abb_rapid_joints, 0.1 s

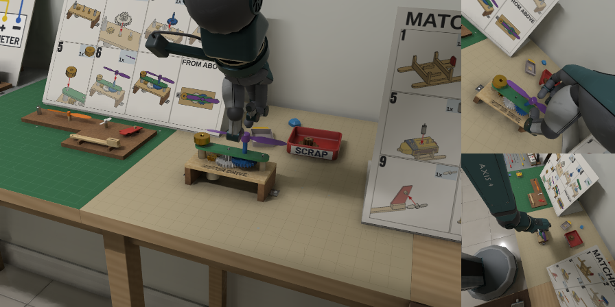R joints 5 77 104 -39 0, 544 -24 95, 1 0 -100, 100 -8 1, 12, tips 17 28 106, 18 66 108, 6 44 74. Torso joints 936. Base. Camera -12 -189 364, 84 28 -46, 33 -94 2
MoveAbsJ [4.6,77.5,103.8,-39.1,0.0], vmax, fine, tool0;
g_MoveTo 11.8;
Set_thumb [17.4,28.1,106.5];
Set_index [17.6,66.2,107.6];
Set_middle [6.4,43.6,73.7];
Set_torso [936.3];
Set_base [0.0,0.0,0.0];

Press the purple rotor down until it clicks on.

MoveAbsJ [4.9,78.6,103.0,-38.7,-0.1], vmax, fine, tool0;
g_MoveTo 11.7;
Set_thumb [17.9,28.3,106.4];
Set_index [17.7,66.9,107.5];
Set_middle [6.4,43.6,73.9];
Set_base [0.1,0.0,0.0];
